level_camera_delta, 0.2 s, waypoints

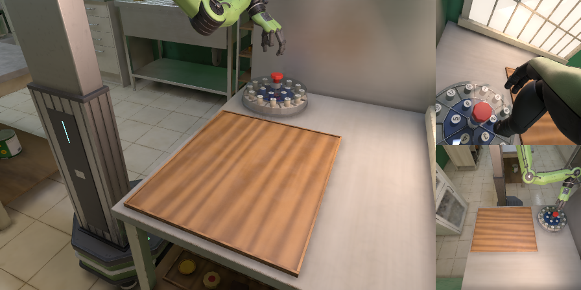R 204 349 1166, 11 99 -2, 59 -8 -81, 62, tips 15 8 124, 24 85 126, 6 85 125, -10 40 66. Base. Camera 568, 0 56 83, 100 1 0

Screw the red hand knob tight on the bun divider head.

R487487500498491499499t500500500i500500500m500500500r500500500 B500500500
